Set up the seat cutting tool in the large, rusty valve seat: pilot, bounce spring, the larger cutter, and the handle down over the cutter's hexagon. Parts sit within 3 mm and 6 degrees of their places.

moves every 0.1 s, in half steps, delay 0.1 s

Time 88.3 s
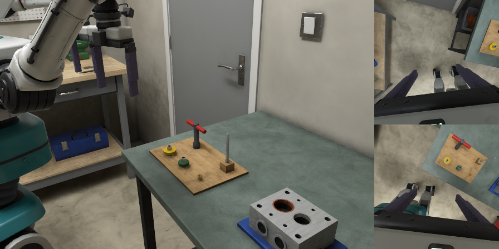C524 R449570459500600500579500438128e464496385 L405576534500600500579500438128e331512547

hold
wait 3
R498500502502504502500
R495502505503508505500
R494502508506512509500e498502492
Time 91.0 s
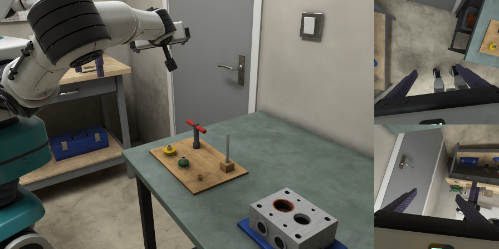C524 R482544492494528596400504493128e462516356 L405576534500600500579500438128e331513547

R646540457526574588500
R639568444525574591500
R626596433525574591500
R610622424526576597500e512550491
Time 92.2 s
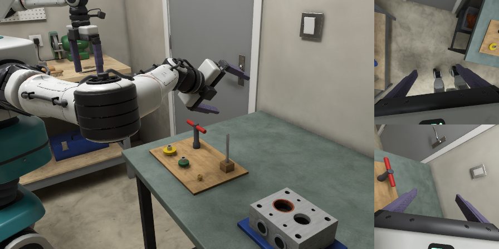C524 R531579472562545564571432479128e473545356 L405576534500600500579500438128e331512547

R496512501545554572500
R494516493541556573500
R493526479531560573500
R497532462512556563500
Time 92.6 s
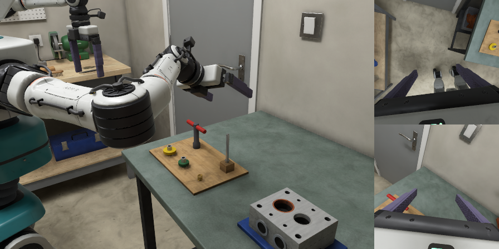C524 R531582471560557557576482438128e476548359 L405576534500600500579500438128e331512547

R504532446494540544500
R508530437482524531500
R506526435477514524500
R500522436476510522500e506500507
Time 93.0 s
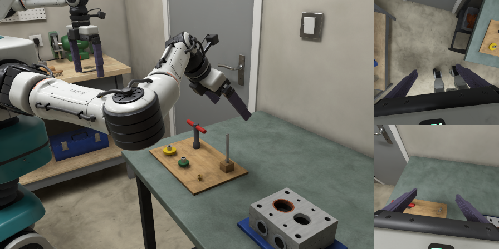C524 R531588461551577539554506416128e479551363 L405576534500600500579500438128e331512547

R493518440477508524500e506498509
R488512445479506523500e504492507 Le500498500
R485508450481502523500e503494505
R482504447482502522500e501498506
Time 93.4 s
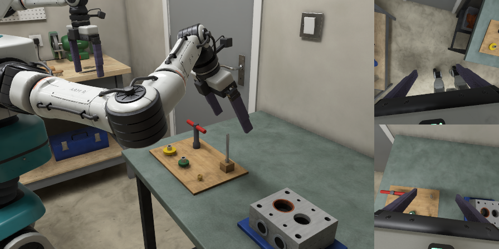C524 R530592448538590522549501413128e479550365 L405576534500600500579500438128e331512547

R479504451484502522500e501500506
R479500460486500522500e504500507
R478496464488498519500e504498507
R478494468487498517500e501488504 Le500500498
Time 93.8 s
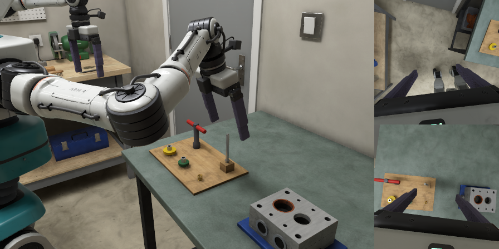C524 R525593438523597511548499412128e480550365 L405576534500600500579500438128e331512547

R479492470489498517500
R476488468490498519500
R480490474493498516500
R483494479494498512500
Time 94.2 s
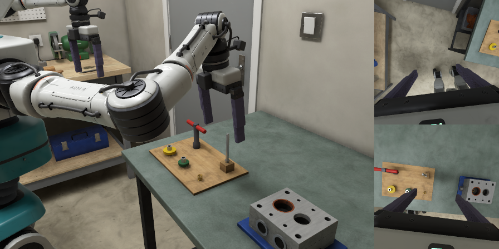C524 R521591431510599504550499413128e480548366 L405576534500600500579500438128e331512547

R486492483494498510500
R489492486496498509500
R492494492497498507500
R494496493499500504500
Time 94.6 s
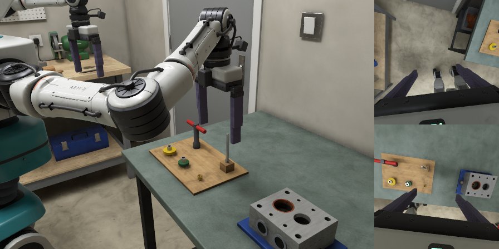C524 R518589427502600501551500414128e480548366 L405576534500600500579500438128e331512547

R497498497498500502500
hold
hold
hold
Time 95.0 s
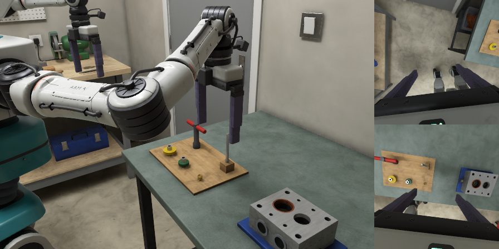C524 R517589426500600500552500414128e480548366 L405576534500600500579500438128e331512547

R506500517500500500460
R514500536500500500460
R524500560500500500460
R530502577500500500460
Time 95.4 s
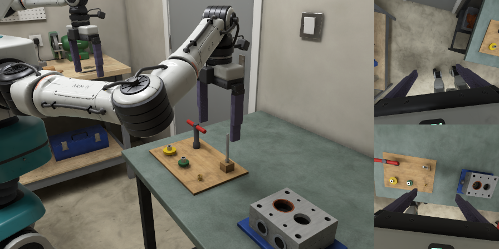C524 R518589430500600500552500414115e482547370 L405576534500600500579500438128e331512547

R532510585500500500460
R531520583502500500460
R525536564502500498460
R517546541502500498461
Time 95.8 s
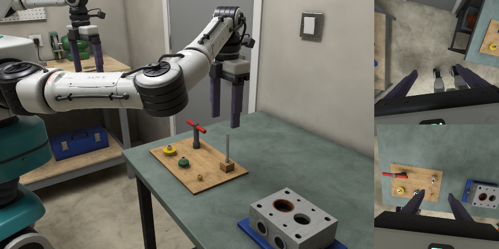C524 R525592450499600500552501414056e489546388 L405577534500600500579500438128e331512547

R509542521
R501530506
R500516500
hold
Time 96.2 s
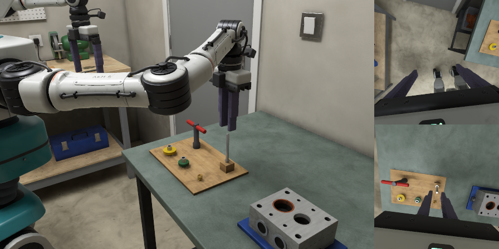C524 R527599454500600500552500414028e490548390 L405576534500600500579500438128e331512547

hold
hold
hold
R500518498
R502538498
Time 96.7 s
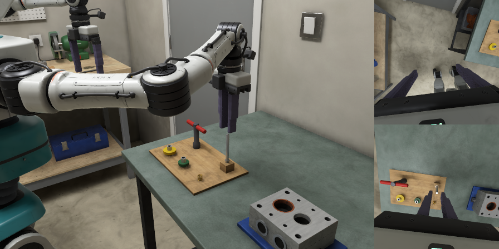C524 R527600453500600501552501414028e490548389 L405576534500600500579500438128e331512547

R502550500e499508496
R500552500e499506496
R500544500500500500500
R500532500
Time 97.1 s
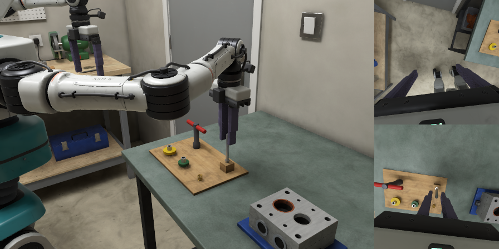C524 R527612453500600500552500414028e489550388 L405577534500600500579500438128e331512547

R500516500
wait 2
R500498500500500500472
hold
R500500500
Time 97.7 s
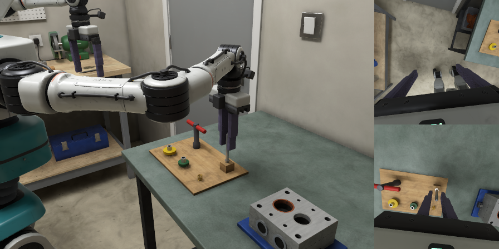C524 R527614453500600500552500414028e489551388 L405576534500600500579500438128e331512547

hold
hold
hold
hold
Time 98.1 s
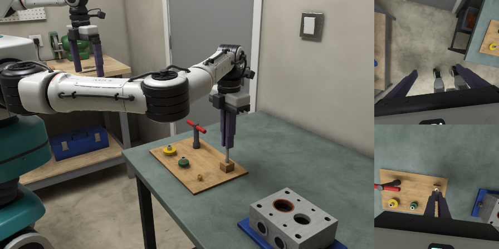C524 R527614453500600500552500414008e489551388 L405576534500600500579500438128e331512547

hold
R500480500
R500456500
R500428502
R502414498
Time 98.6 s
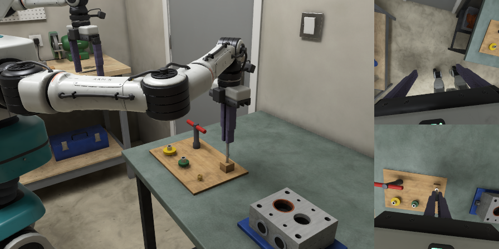C524 R527608453500600500552500414008e489550388 L405576534500600500579500438128e331512547

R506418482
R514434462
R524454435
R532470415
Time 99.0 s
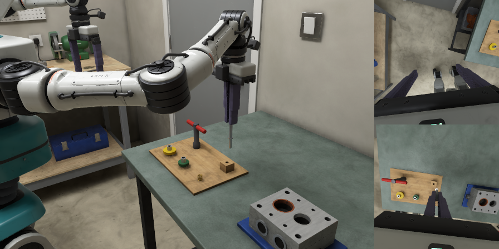C524 R529591447500600500552501415008e489546388 L405576534500600500579500438128e331512547

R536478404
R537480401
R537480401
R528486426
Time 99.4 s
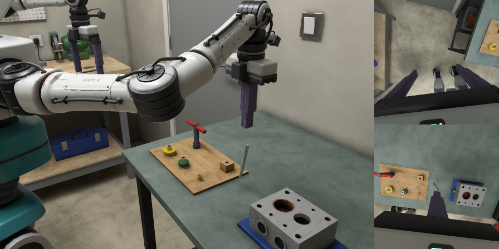C524 R537586426500600501552501414000e486546379 L405576534500600500579500438128e331512547

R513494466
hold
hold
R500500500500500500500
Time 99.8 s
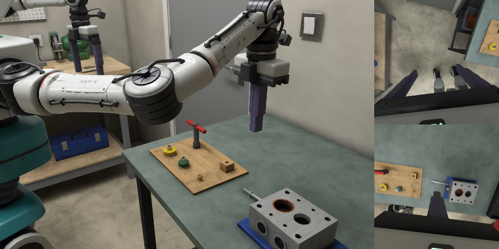C524 R540585420500600501552501415000e485546376 L405577534500600500579500438128e331512547

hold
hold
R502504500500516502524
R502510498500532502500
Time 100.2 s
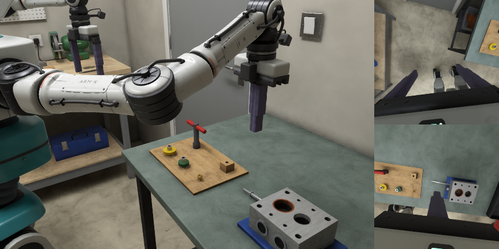C524 R540585419499600501551501414000e485546376 L405576534500600500579500438128e331512547

R502512498500538502500
R501510496500538502500
R503510495500538502500
R503512497500540502500
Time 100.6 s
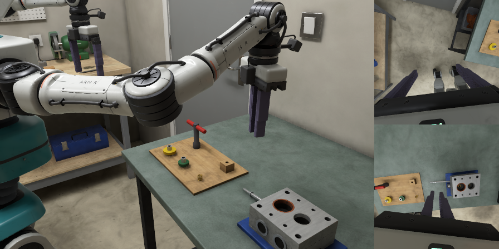C524 R540588419498600501521502402024e485547376 L405576534500600500579500438128e331512547

R503514497500540502500
R503514495501538504500
R503518493501538504500
R505522495500538502500
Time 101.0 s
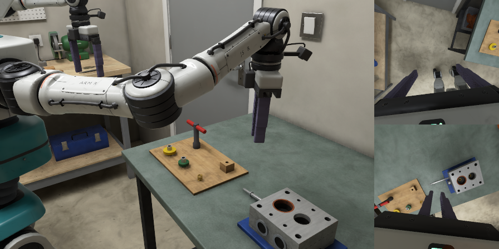C524 R541590418496600503495502400024e485547375 L405576534500600500579500438128e331512547

R506522492500536502500
R505522493500536502500
R505522495500538502500
R505522493500538502500
